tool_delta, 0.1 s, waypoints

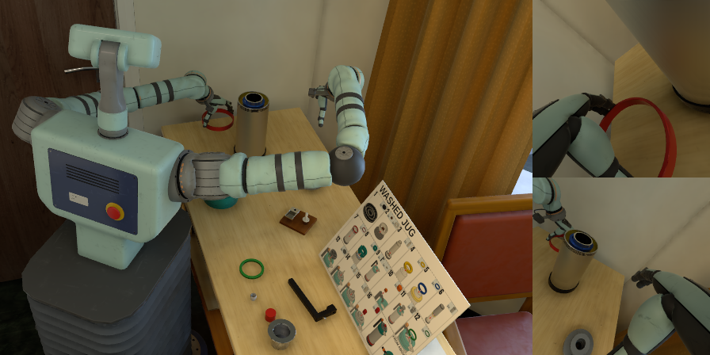R 216 967 1372, -17 99 -1, -6 0 100, 81, tips 13 -31 89, 18 110 90, 3 111 91. L -78 1211 1644, 0 100 1, -70 0 -71, 81, tips 13 21 97, 18 -99 98, 3 -98 101. Base. Camera 1290, 5 67 74, 100 -7 0

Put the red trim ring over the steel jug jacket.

R496561560490544522500t500500500i500500500m500500500 L506506350500500510500t498496502i500510504m501506501 B500500500
